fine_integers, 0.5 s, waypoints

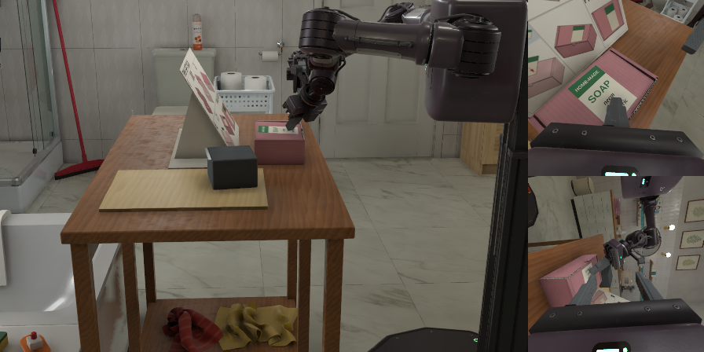R 475 -359 981, -15 98 -11, -2 11 99, 70. L 490 -220 885, 47 -48 -74, -72 -70 0, 0. Base. Camera 259 1616 1356, 16 -93 -32, -99 -17 0
47462,-35933,98059,1783,-22569,-20262,7013,48980,-21991,88455,24799,-10447,9591,0,0,0,0

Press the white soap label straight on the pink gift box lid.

47417,-35745,98115,1786,-22560,-20265,7010,48998,-21921,88273,24837,-10474,9531,0,15,-10,-1
